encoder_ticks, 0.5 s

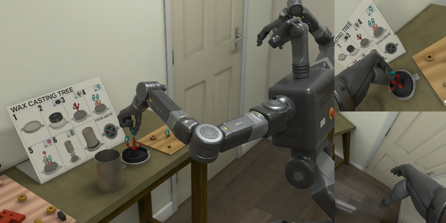R joints 155 79 -91 115 -78 105 -143, 345 -366 281, 0 0 -100, 100 0 0, 96, tips 15 -12 123, 21 106 124, 4 106 125, -13 107 122, -28 104 102. L joints 103 80 -76 96 81 -73 19, 517 467 104, 0 1 -100, -100 -3 0, 0, tips 15 -39 124, 17 -52 126, 6 -43 71, -10 -41 62, -21 -39 57. Torso joints 193. Base. Camera -438 1416 787, 58 -70 -41, -78 -62 -4
3817,2952,1013,3358,1155,3245,423,96,15,-12,123,21,106,124,4,106,125,-13,107,122,-28,104,102,3218,2953,1178,3141,2965,1223,2262,0,15,-39,124,17,-52,126,6,-43,71,-10,-41,62,-21,-39,57,193,0,0,2048

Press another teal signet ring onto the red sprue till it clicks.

3817,2952,1013,3358,1155,3245,424,96,15,-12,123,21,106,124,4,106,125,-13,107,122,-28,104,102,3214,2952,1177,3142,2963,1221,2271,0,16,-43,123,18,-48,125,6,-43,71,-10,-41,62,-21,-39,57,193,0,0,2048
